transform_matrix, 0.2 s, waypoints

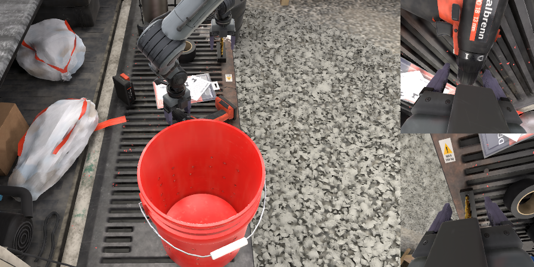R 93 -188 82, -1 -1 -100, 100 0 -1, 79. L 279 167 27, 0 0 -100, 76 65 0, 79. Base. Camera 188 1088 1069, 0 -62 -78, -100 1 -1
right matrix: 0.001 1.000 -0.006 0.093 1.000 -0.001 -0.005 -0.188 -0.005 -0.006 -1.000 0.082; gripper: 0.079
left matrix: -0.649 0.761 0.002 0.279 0.761 0.649 0.003 0.167 0.001 0.003 -1.000 0.027; gripper: 0.079
base: 0.000 0.000 0.000

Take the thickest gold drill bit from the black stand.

right matrix: 0.001 1.000 -0.006 0.094 1.000 -0.001 -0.005 -0.188 -0.005 -0.006 -1.000 0.082; gripper: 0.076
left matrix: -0.649 0.761 0.002 0.279 0.761 0.649 0.003 0.167 0.001 0.003 -1.000 0.025; gripper: 0.076
